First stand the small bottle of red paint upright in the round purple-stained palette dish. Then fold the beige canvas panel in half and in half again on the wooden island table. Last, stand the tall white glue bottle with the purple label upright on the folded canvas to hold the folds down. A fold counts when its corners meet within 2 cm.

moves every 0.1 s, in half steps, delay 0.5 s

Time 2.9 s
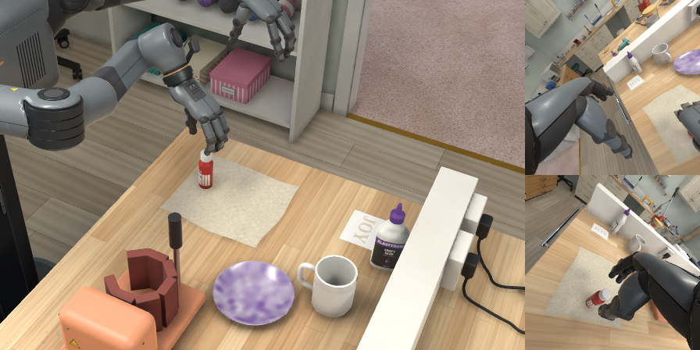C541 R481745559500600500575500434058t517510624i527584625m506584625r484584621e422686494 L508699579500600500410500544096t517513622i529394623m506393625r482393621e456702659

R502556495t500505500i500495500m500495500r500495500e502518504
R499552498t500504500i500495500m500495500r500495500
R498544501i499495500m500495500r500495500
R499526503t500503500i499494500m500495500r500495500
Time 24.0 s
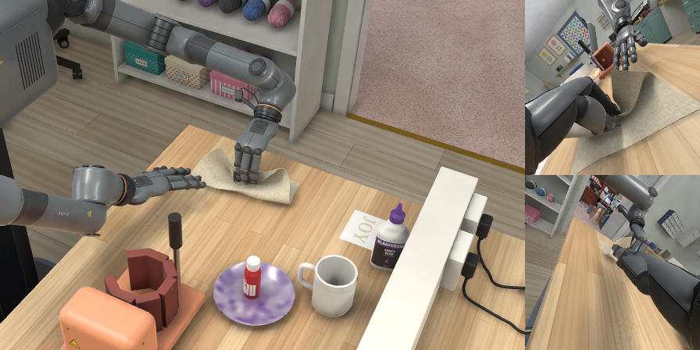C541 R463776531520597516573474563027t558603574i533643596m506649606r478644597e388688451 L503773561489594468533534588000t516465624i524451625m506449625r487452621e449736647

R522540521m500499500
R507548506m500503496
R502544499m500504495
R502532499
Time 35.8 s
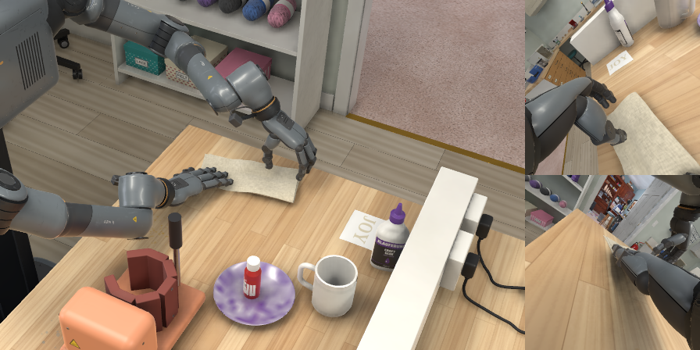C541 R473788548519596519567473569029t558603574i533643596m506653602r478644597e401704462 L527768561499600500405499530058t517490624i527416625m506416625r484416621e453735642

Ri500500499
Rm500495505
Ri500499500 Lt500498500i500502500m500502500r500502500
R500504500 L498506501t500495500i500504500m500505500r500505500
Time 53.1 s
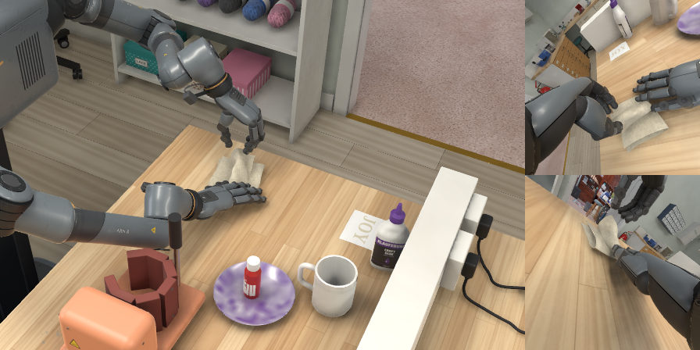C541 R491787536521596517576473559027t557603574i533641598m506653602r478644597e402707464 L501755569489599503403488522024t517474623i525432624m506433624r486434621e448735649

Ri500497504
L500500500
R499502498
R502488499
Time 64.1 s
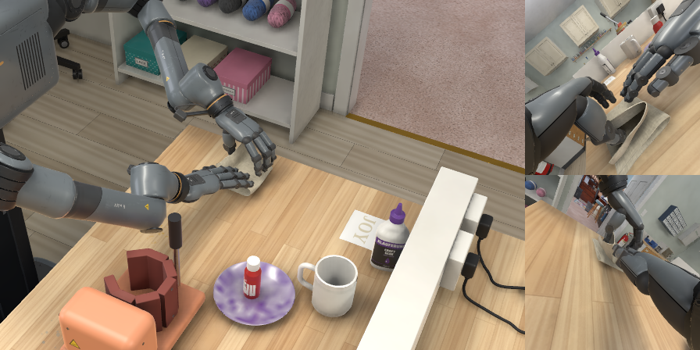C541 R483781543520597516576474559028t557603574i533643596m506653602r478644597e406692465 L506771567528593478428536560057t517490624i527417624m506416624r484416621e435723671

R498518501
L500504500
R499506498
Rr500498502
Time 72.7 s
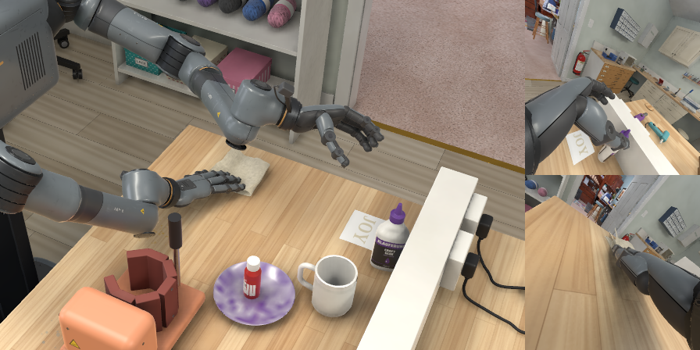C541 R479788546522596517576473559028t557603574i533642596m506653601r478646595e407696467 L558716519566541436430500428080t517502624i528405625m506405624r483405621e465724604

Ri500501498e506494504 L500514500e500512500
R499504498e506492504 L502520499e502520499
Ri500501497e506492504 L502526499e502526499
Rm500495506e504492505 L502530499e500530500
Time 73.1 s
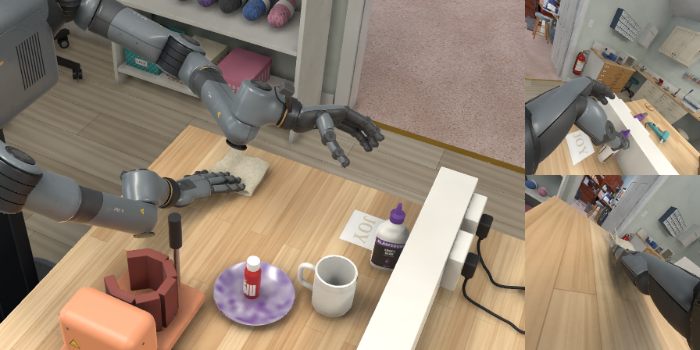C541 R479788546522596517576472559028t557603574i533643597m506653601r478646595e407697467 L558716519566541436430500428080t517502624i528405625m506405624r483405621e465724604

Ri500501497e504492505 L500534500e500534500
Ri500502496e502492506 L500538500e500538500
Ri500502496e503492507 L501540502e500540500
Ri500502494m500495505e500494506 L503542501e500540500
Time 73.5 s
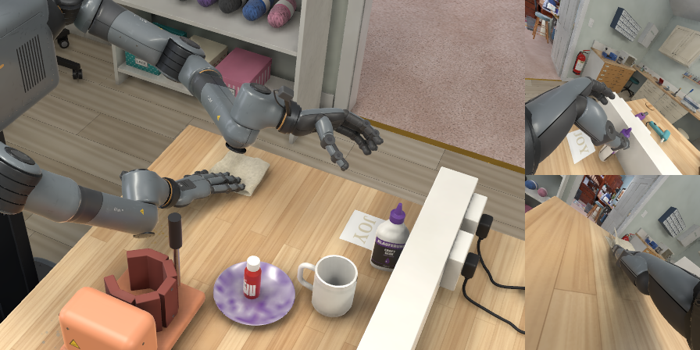C541 R479788546522596517576472559028t557603574i533642597m506653601r478646595e407697466 L558720519566541436430500428080t517502624i528405625m506405624r483405621e465728604

Ri500503493e499496507 L502542499e500542500
Ri500503494e499496507 L500542500e500542500
Ri500499502e497496508 L500540500e500540500
R497504499e496498506 L500538500e500538500
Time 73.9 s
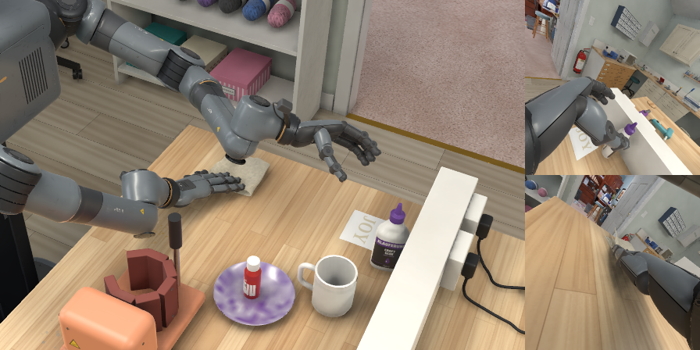C541 R479788545522596517576472559028t557603574i533643597m506653602r478646595e406697466 L558727519566541436430500428080t517502624i528405625m506405624r483405621e465736604

Ri500497505e494500507 L500534500e502536499
Re497500508 L500530500e500532500
Re497498508 L502526499e500526500
Ri500499501 L502520499e500518500
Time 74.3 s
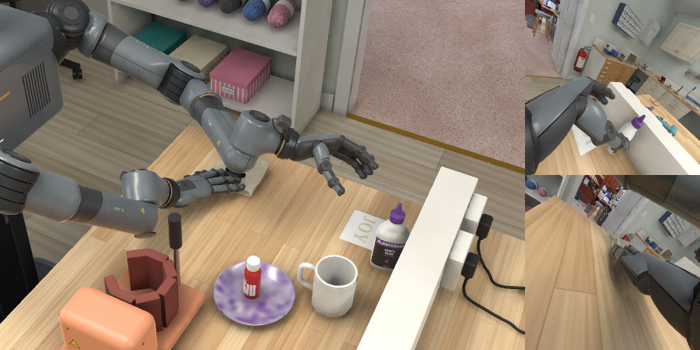C541 R479788545522596517576472559030t557603574i534646591m506653601r478646595e405698466 L558737519566541436430500428080t517502624i528405625m506405624r483405621e465745604

R498506501i500499501 L500514500e500512500
Le500506500
Ri500499501
hold
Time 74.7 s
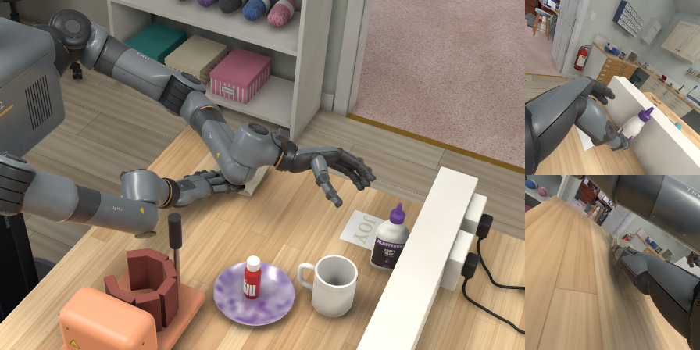C541 R479788545522596517576472559029t557603574i533643595m506653601r478646595e404699467 L558744519566541436430500428080t517502624i528405625m506405624r483405621e465752604

Rm500494506
Ri500500501
hold
Le505492507
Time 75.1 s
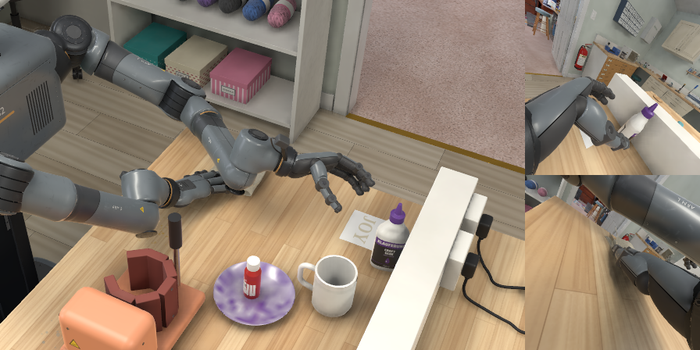C541 R479788546522596517576472558028t557603574i533643596m506653601r478646595e403699467 L558746519566541436430500428080t517502624i528405625m506405624r483405621e465754604

Rm500494507 Le513476516
Ri500499501 Le517464521
Le517460519
Ri500499501 L505504496t500496500i500504500m500504500r500503500e513466510
L515512485t500495500m500502500e508478484
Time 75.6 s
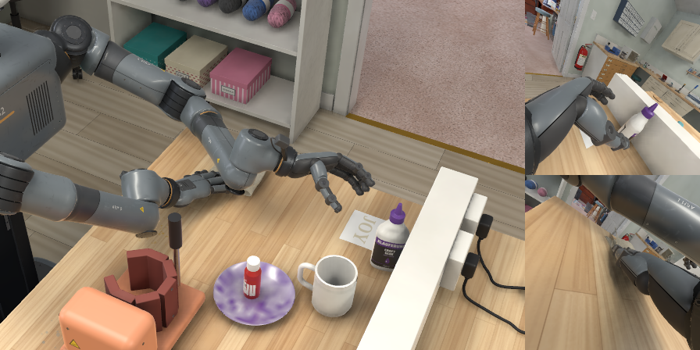C541 R479788546522596517576472558029t557603574i533643596m506653601r478646595e403699467 L558746519566541436430500428080t517502624i528405625m506405624r483405621e466753605

L530520472500498500500t500499500i500501500m500501500r500500499e500488459
R499506498 L539528460500496500500t500497500i500503500m500502500r500501500e494492433
L544530455501496502500t500499500i500501500m500501500r500501500e488490420
L539526460t500499500e485488424
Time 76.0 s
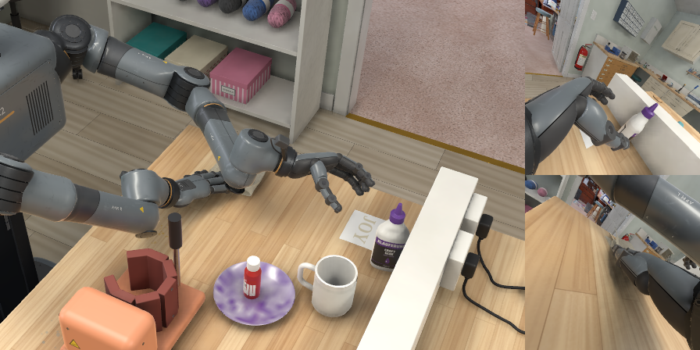C541 R479788546522596517576472558028t557603574i533643597m506653601r478646595e403699467 L558746519566540436430500428080t517502624i528405625m506405624r483406621e469745608

Ri500499501 L534522466500498500500e481486430
L531520472
L528518473
L518514481
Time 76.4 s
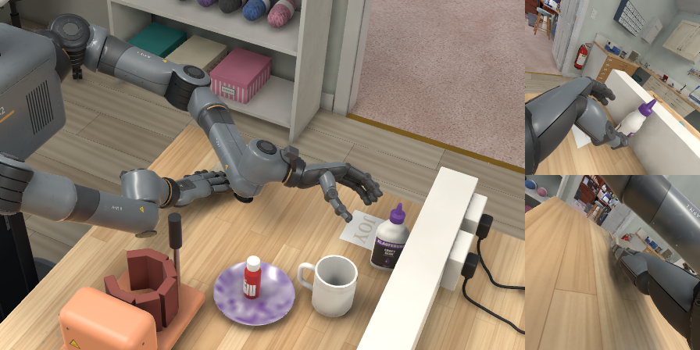C541 R479788545522596517576472558028t557603574i533643597m506653602r478646595e403699467 L565751512567541438432500427072t517498624i528409625m506408624r483407621e468743595

L511508489
L505512491e486490471
L500524485503502503500e485484474
L504520490e485484474
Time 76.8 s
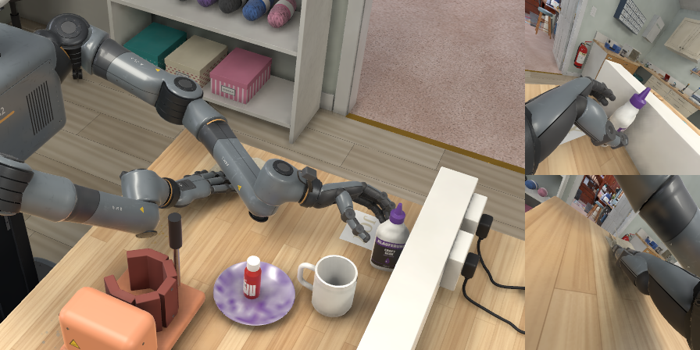C541 R479788545522596517576472559028t557603574i533643597m506653602r478646595e403699467 L573755506568541439433500426071t517497624i528409625m506409624r483409621e463740580

L513492501499498498500e486484478
L510484504e493490488
L504490505e498498496
Rm500494506 Le500502500
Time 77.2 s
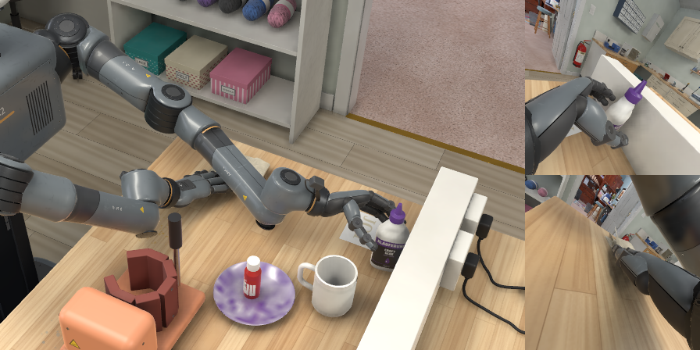C541 R479788545522596517576472559028t557603574i533643597m506653602r478646595e403699467 L575758503567541438433500426071t517497624i528409625m506409624r483409621e459737572

hold
Ri500499500 Lt500497500i500504500m500504500r500503500
Lt500495500i499506500m500505500r500505500
Lm500505500
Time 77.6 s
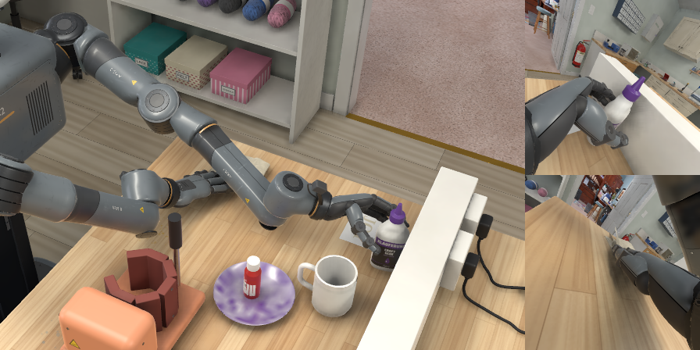C541 R479788545522596517576472559028t557603574i533643597m506653602r478646595e403699467 L576757502568540438433500426071t517497624i528409625m506409624r483409621e458735569

Lt500496500i499506500m500505500r500505500
Ri500499501 Lt500496500i499505500m500505500r500505500
Lt500496500i499505500m500505500r500505500
Ri500499502 Lt500496500i500505500m500505500r500505500
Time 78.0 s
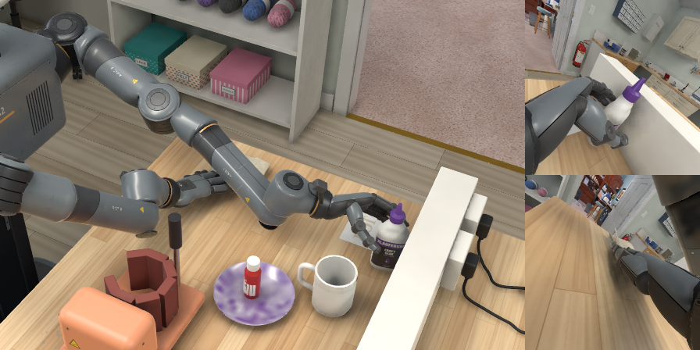C541 R479788545522596517576472559028t557603574i533642596m506653601r478646595e403699467 L576757502568541439433500426066t517495624i527413625m506412624r484411621e458735569

Lt500496500i500499500m500505500r500505500
Ri500500501 Lt500496500i500499500m500505500r500505500
Lt500496500i500498500m500505500r500505500
Lt500496500m500505500r500505500
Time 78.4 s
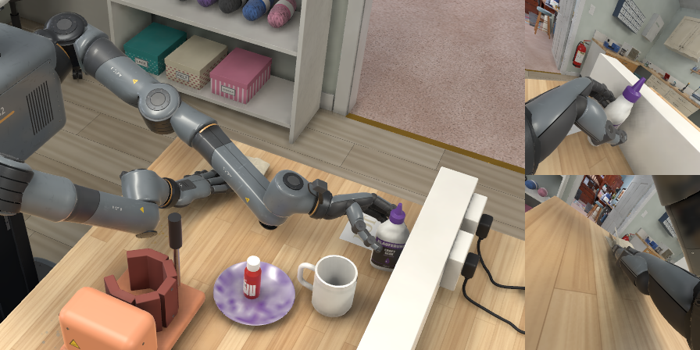C541 R479788545522596517576472559028t557603574i533642596m506653601r478646595e403699467 L576757502568541439433500426056t517490624i527418625m506417624r484417621e458735569

Lt500496500m500499500r500505500
Lt500496500m500498500r500505500
Li500503500m500502500r500501500
Lt500489498i499507499m500505499
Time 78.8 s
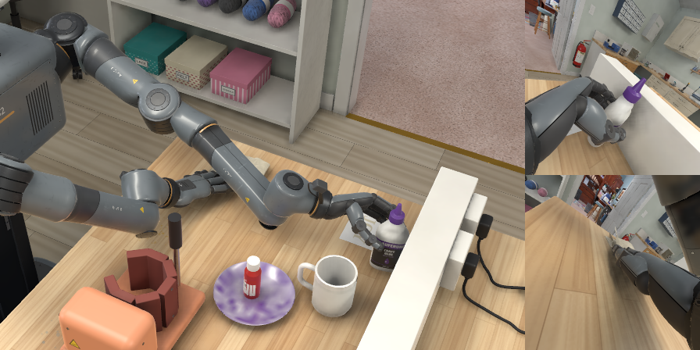C541 R479788545522596517576472559028t557603574i533643597m506653601r478646595e403699467 L576757502568541439433500426048t517486624i527418625m506423624r485423621e458735569

Lt501482496i499511499m500508498r500499500
Lt501481496i499510499
Lt502481496i499512499m500510498r500502500
hold
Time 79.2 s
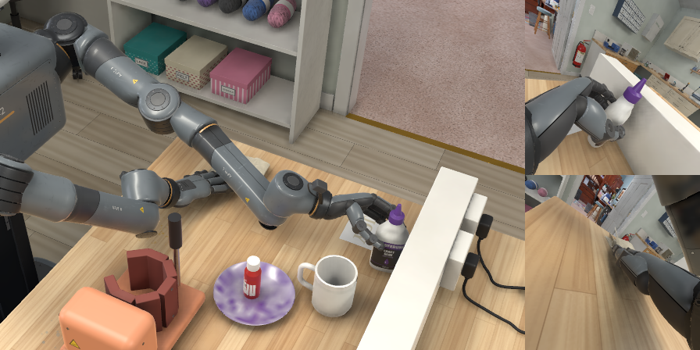C541 R479788545522596517576472559028t557603574i533643597m506653601r478646595e403699467 L576757502568541439433500426045t517482624i527419625m506423625r485428621e458735569

Lr500502500
Lt502481496
L500508500r500501500
L492518501502500504500
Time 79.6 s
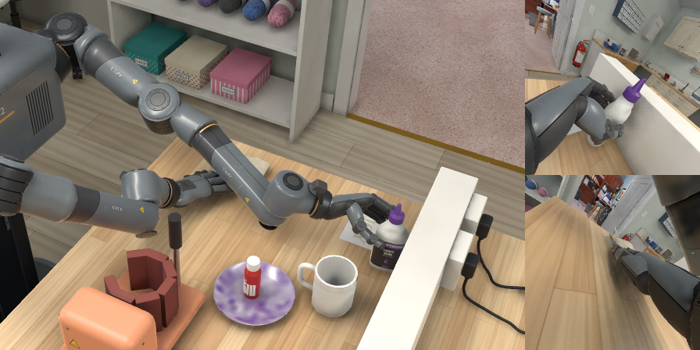C541 R479788545522596517576472559028t557603574i533643597m506653601r478646595e403699467 L576757502568541439433500426040t516479623i526422625m506424625r485427621e458735569

L489498505501500502500e530502546
L490478508e541508567
Rm499496505 L495464513497500497500
L490458517497502497500r500503499
L470460526499506498500
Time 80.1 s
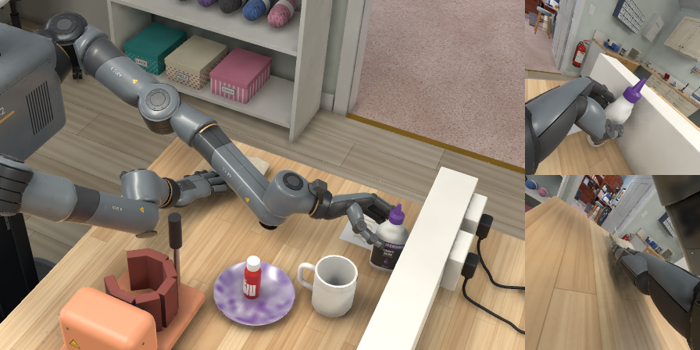C541 R479788545522596517576472559028t557603574i533643597m506653601r478646595e404699467 L576758502568541439433500426039t517479623i526422625m506425625r485429621e457735569

L457450542499510498500e542486615
L445448556500516500500e534480633
Ri500499500 L437448566500522500500
Rm499494506 L432450570498524501500
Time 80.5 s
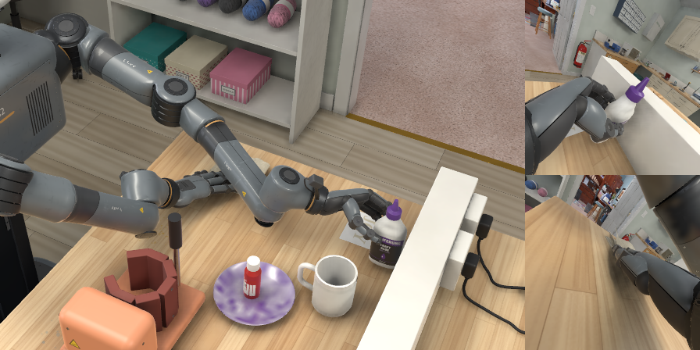C541 R479788545522596517576472559029t557603574i533643596m506653601r478646595e403699467 L574754504567541439433500426036t517477623i526423625m506425625r485429621e465736583

L435458568498526501500e493484629
L446468564500532500500e485474619
Ri500500501 L455480558500536500500e474476613
L458486559500538500500e466478605
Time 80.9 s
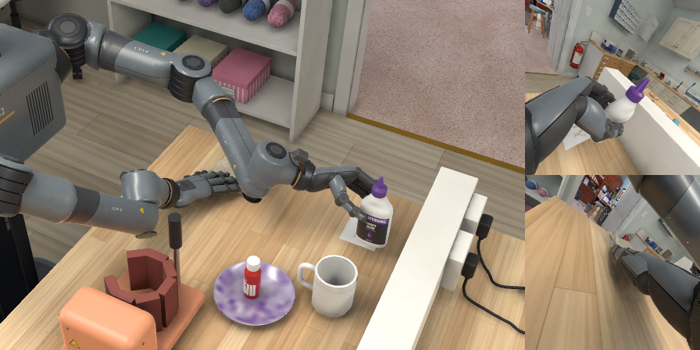C541 R479788545522596517576472559029t557603574i533643596m506653601r478646595e403699467 L563744513562541433426500432036t517478623i526424625m506425625r485430621e473733610

L458490559499538498500e459472600
L458494559499538498500e456464592
L458494559500538500500e450456582
Rm499494506 L458496559500538500500e447454574
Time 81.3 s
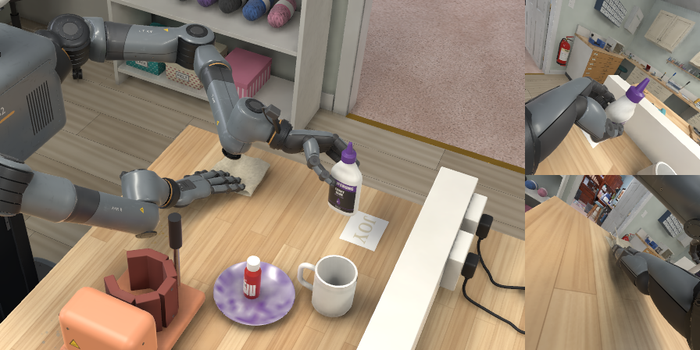C541 R479788545522596517576472559028t557603574i533642596m506653601r478646595e403699467 L550737527546541421414500449036t517478623i526424625m506425625r485430621e470729635

Rm499494506 L459494558498540501500
Rm499494506 L459496558500540500500
Rm499494506 L464494550500534500500
Rm499494506 L473494535500524500500
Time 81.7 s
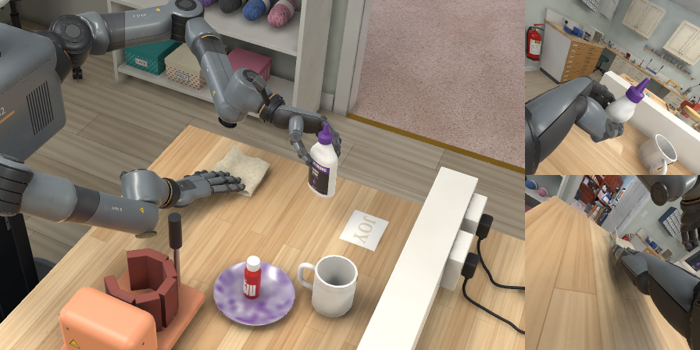C541 R479788545522596517576472559028t557603574i533643596m506653601r478646595e403699467 L540736539523541412403501475036t517478623i526424625m506425625r485430621e460722655

Rm499494506 L483496522500516500500
Rm499494506 L486500519500512500500
Rm499494506 L489498520499512498500
L487496521500512500500
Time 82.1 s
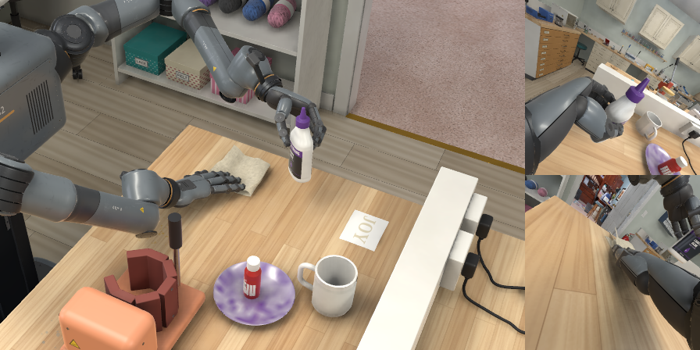C541 R479788545522596517576472559028t557603574i533643596m506653601r478646595e403699467 L530736551498541409400500503036t517478623i526424625m506425625r485430621e450710666

Rr500499500 L480498524500516500500
Rm499494507 L467502535500526500500
Rm499494507r500498501 L455508543500534500500
Rm499494507r500497502 L445514545501538502500
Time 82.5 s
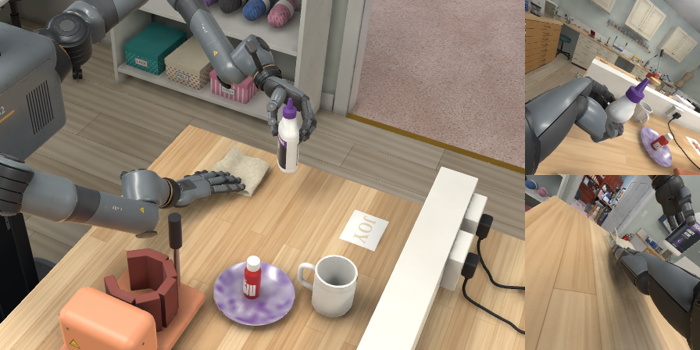C541 R479788545522596517576472559028t557603574i533643596m506653601r478646595e403699467 L525735556487541410401500515036t517478623i526424625m506425625r485430621e446701666

Rm499494507r500499502 L438518539501538502500
Rm499494506 L437522531500536500500t501484496m500510497r500502500
Rm499494506r500500501 L443520524500532500500
Rm499494506 L458516518500524500500
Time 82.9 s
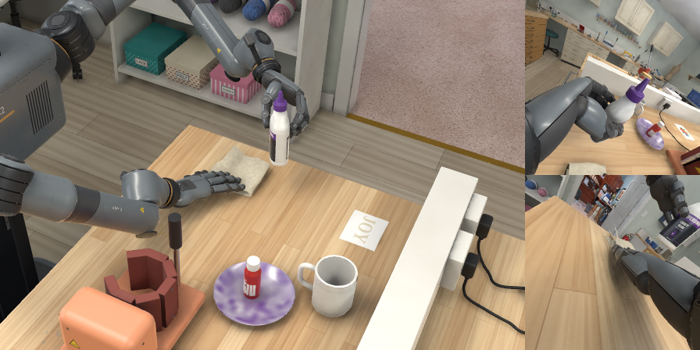C541 R479788545522596517576472559028t557603574i533643596m506653601r478645595e403699467 L519735563473540413405501530036t517478623i526424625m506425625r485430621e442699668

L474510511500516500500
Rm499495506 L488504503
Rm499495506
Rm499495506
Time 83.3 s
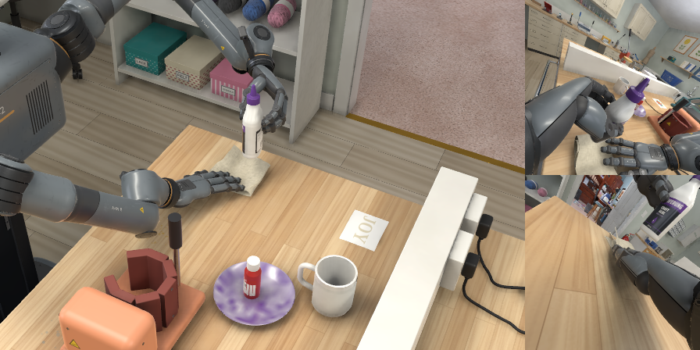C541 R479788545522596517576472559028t557603574i533643596m506653602r478644597e403699467 L505739571451541423416500554037t517478623i526424625m506426625r485430621e439700671

Rm499494506
Rm499494506 L502508506503498501500
Rm499494506 L504524514505494502500
Rm499495506 L503538518505492502500
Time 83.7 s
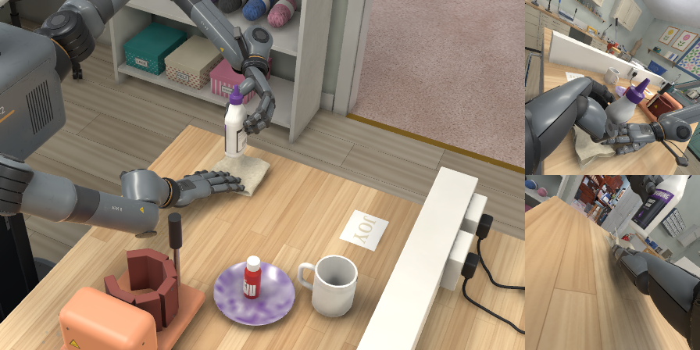C541 R479788545522596517576472559028t557603574i533643596m506653601r478644597e403699467 L500741573444541428421500562037t517478623i526424625m506426625r485430621e439700671

Rm499495506 L498542516503494503500
Rm499495506 L496540510
Rm499494505 L494534507
Rm499494505 L495528504500498500500
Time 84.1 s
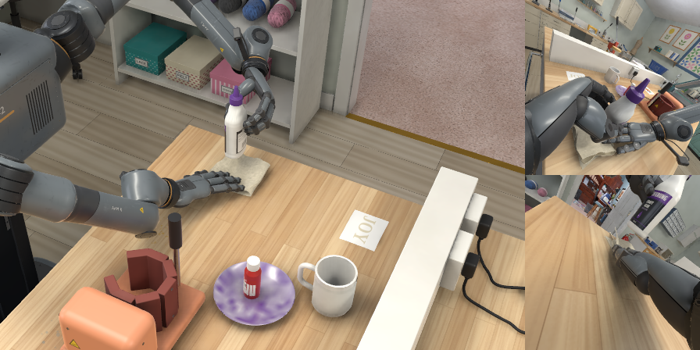C541 R479788545522596517576472559028t557603574i533643596m506653602r478644597e403699467 L500744574445542428420498560037t517478623i526424625m506426625r485430621e438700672

Rm499494505 L494522502
Rm499495506 L494516502
Rm499495506
Rm499495506
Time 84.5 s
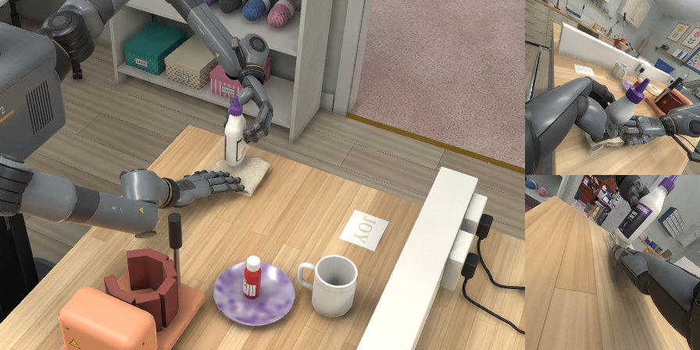C541 R479788545522596517576472558028t557603574i533643596m506653602r478644597e403699467 L499752577446542427419496558037t517478623i526424625m506426625r485430621e438701672

Rm499494506
Rm499494506
Rm499495506 L500502500
Rm499495506 L500504500
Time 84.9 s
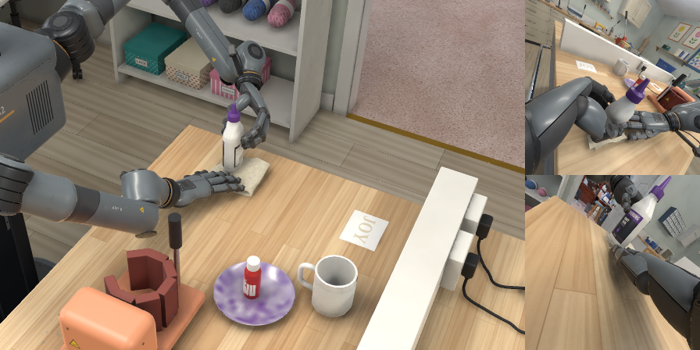C541 R479788545522596517576472559028t557603574i533643596m506653601r478644597e403699467 L498756577447542427418496557037t517478623i526424625m506426625r485430621e438702672

Rm499495506 L500506500
Rm499494505 L502504499
Rm499494505
Rm499494505
Rm499495506
R497502499m499495506 L500502500t501490498i500505499m500505498r500501500
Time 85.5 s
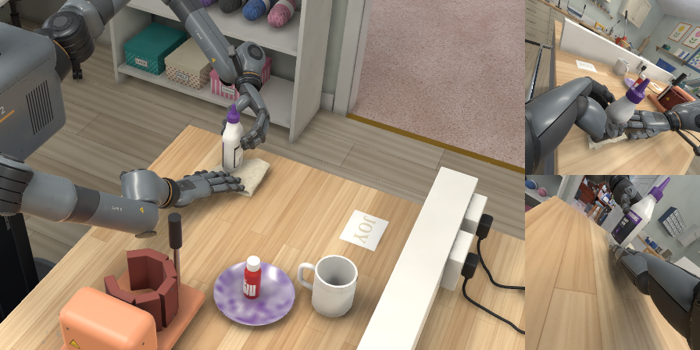C541 R479788545522596517576472559028t557603574i533643596m506653602r478644597e403699467 L498757577447542427418496557037t517478623i526424625m506426625r485430621e438702672

R497496499m499495506 Lt500499500i500501500m500501500r500501500
R497490499m499495506 Lt500501500i500499500m500499500r500499500
R497486497m499496505 Lt499501500i500498500m500498500r500498500
R493478494m499497503 Lt499501500i500498500m500497500r500497500
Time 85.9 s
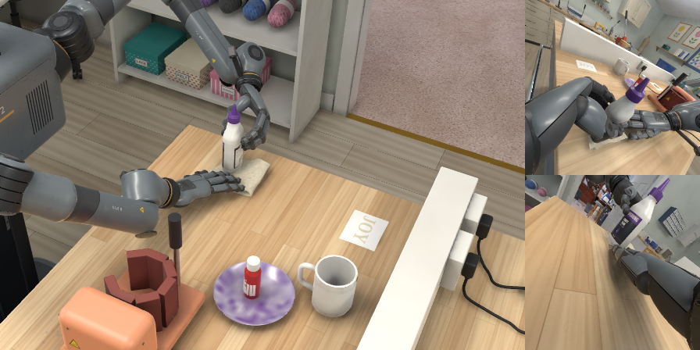C541 R479788545522596517576472559028t557603574i533643596m506653601r478644597e403699467 L498757577447542427418496557037t517478623i526424625m506426625r485430621e438702672

R488466492m499499501 Lt500502500i500497500m500497500r500496500
R482454488m500502497 Lt500509500i501493500m500492500r499489500
R475444482m500504495 Lt500514500i501488500m500488500r499484500
R470436476m500504495 Lt500518500i502484500m500484500r498482500
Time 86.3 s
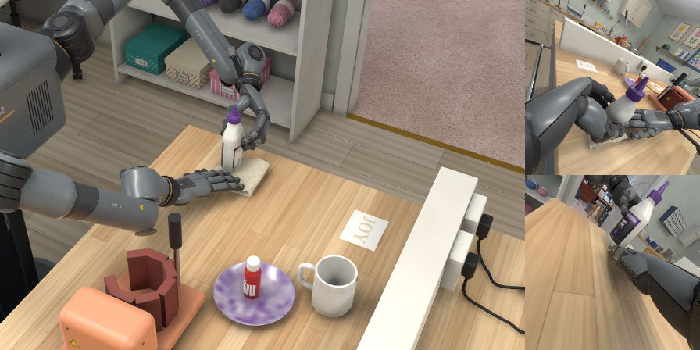C541 R478786545521596516576473559027t557603574i533642597m506650605r478644597e403697467 L498757577447542427418496557040t517480623i526423625m506425625r485429621e438702672

R464428472 Lt500516500i501487500m500486500r499484500
R464432472 L504496505
R472448479 L515488520i500498500
R484468487 L525480535
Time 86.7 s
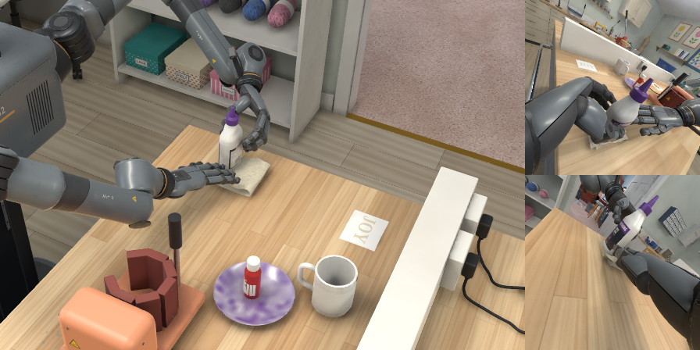C541 R475777542521596516576474559027t557603574i533642597m506650604r478644597e396689465 L498757577447542427418496557054t517487623i527416625m506417625r484419621e438702672

R494486496 L534474544
L537472547
L537472547
L538468545
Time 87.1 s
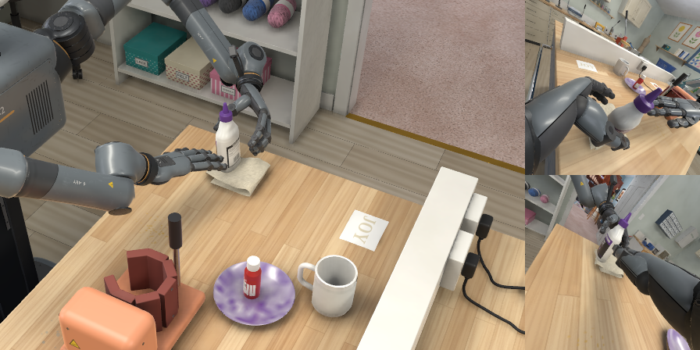C541 R468763537521596516576473559028t557603574i533642597m506652601r478644597e383681461 L500756579447542427418496557083t517503623i528403625m506403625r483403621e438702672

L546462543
L555458542
L558456541
L553458534
